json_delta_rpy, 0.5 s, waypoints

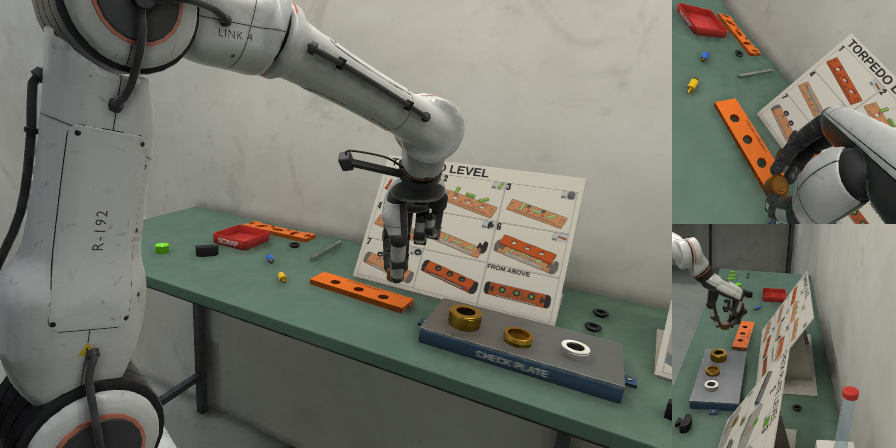R 597 131 904, 0 -2 -100, 69 72 -1, 23, tips 21 43 177, 34 87 178, 8 88 177, -15 61 79, -31 60 72. Base. Camera 13 -413 1205, 60 75 -28, 79 -62 5

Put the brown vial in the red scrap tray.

{"arm": {"position": {"x": -41.9, "y": 193.6, "z": 0.3}, "rotation": {"roll": 0.3, "pitch": -0.2, "yaw": 6.5}, "grip": 0.07, "thumb": {"thumb_x": 1.9, "thumb_y": 11.7, "thumb_z": -2.6}, "index": {"index_x": -0.8, "index_y": -7.6, "index_z": -2.1}, "middle": {"middle_x": -0.1, "middle_y": -3.8, "middle_z": -1.6}, "ring": {"ring_x": -0.4, "ring_y": 0.5, "ring_z": -0.3}, "little": {"little_x": 0.7, "little_y": -0.1, "little_z": 0.0}}}
